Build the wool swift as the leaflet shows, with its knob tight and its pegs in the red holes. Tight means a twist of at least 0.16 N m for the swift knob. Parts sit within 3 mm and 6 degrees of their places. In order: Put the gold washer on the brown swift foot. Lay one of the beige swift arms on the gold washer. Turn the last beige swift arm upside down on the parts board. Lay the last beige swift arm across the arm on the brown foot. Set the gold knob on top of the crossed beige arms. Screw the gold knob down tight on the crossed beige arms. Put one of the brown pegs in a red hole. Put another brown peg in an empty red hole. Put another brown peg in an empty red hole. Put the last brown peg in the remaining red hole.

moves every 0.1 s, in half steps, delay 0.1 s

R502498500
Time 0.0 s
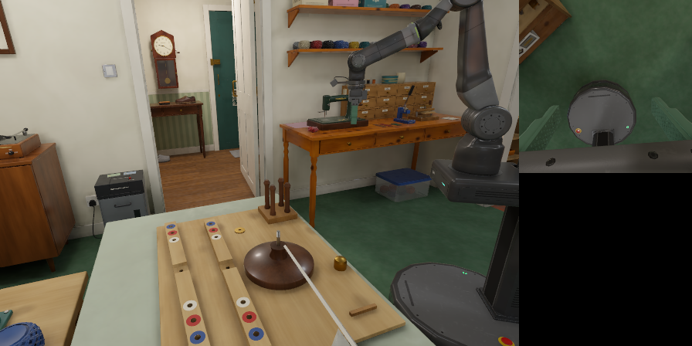C519 R596559554500600500525500597110e665451518

B503501501
B509504505
R498500498 B518509511
B528514516
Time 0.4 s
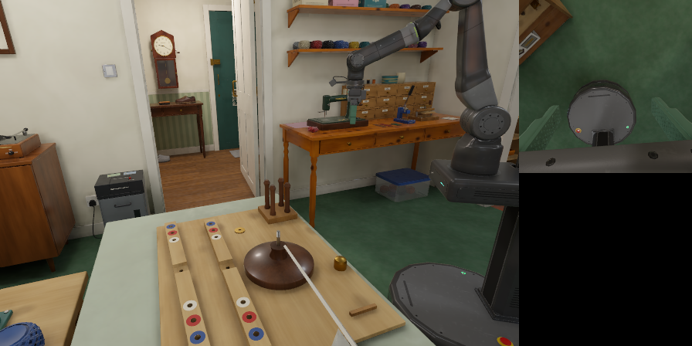C519 R593559553500600500524500597110e664451518

B537518520
B544522524
B549525528
B554528531
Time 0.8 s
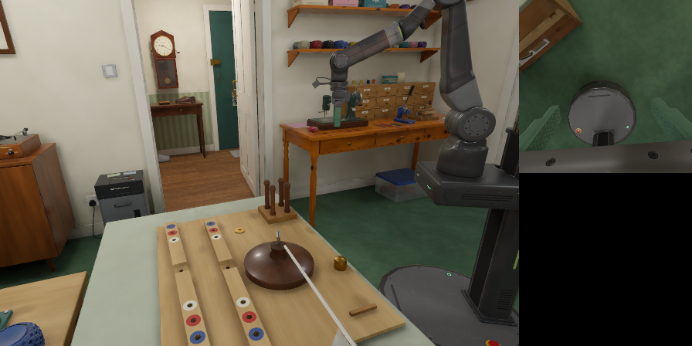C519 R572559541500600500518500598110e647451511

B558530534
B561531535
B562532535
B562532535
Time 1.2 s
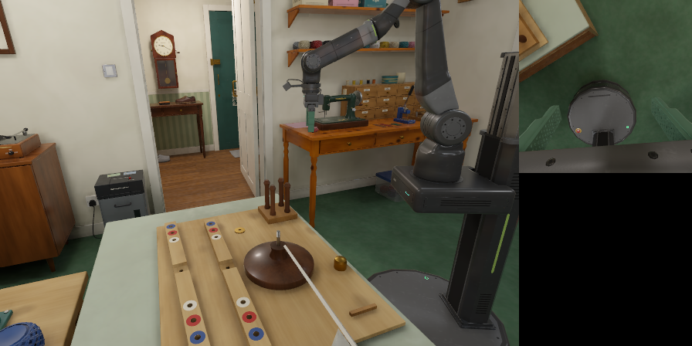C519 R542559520500600500508500600110e620451498

B559530534
B556528532
B551526529
B545523525
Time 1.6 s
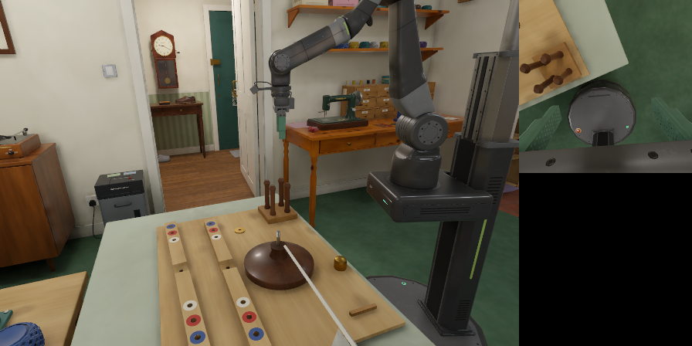C519 R514559497500600500498500600110e594451482

B538519521
B530515517
B521510512
B511505507
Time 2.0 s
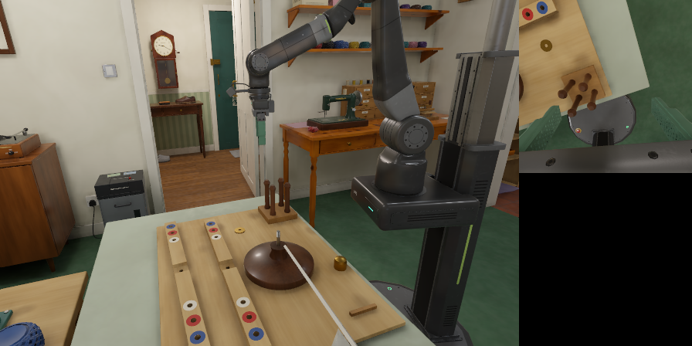C519 R498559481500600500492500600110e578451470

hold
hold
hold
hold
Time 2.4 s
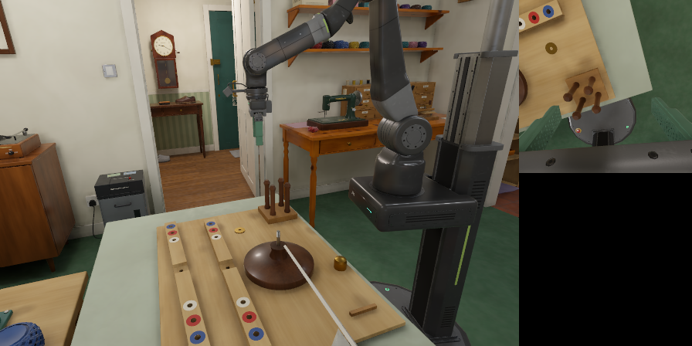C519 R497559479500600500492500600110e575451468

R500500500
hold
hold
R494522480500494500460
R486546460500488500460
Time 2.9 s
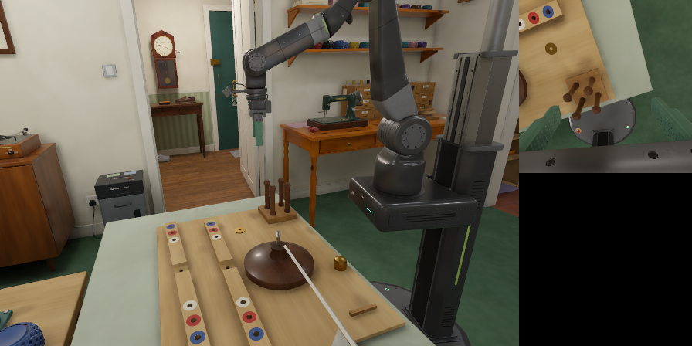C519 R497559479500600500491500600110e575451468

R479564445500482500460
R475572440500480500460
R476576436500478500463
R477576434500478502500
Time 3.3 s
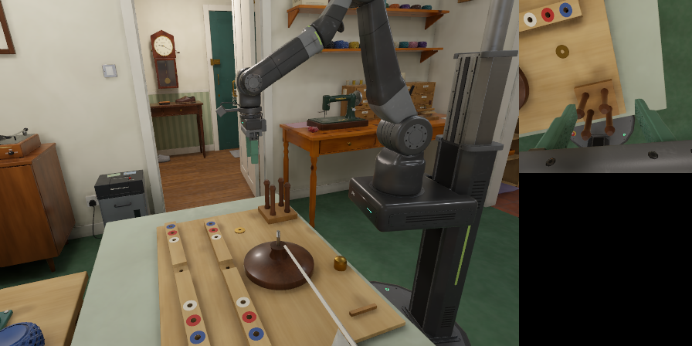C519 R492574467501600500478500598070e565455464

R477576434500478502500
R474576436500480500500
R474576436498480500500
R476574438498480502500
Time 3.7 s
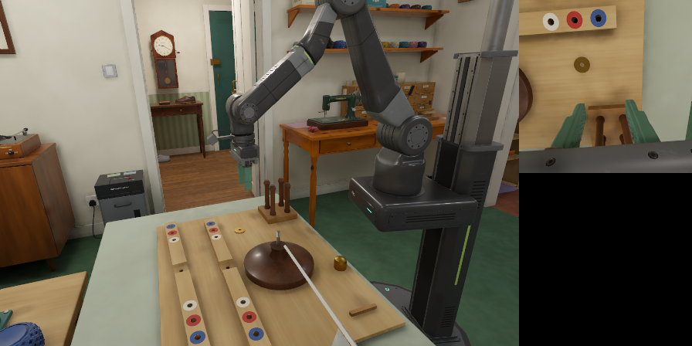C519 R486590453501600501463500593047e551464455

R479566445500480502500
R483552454500484502500
R491530474
hold
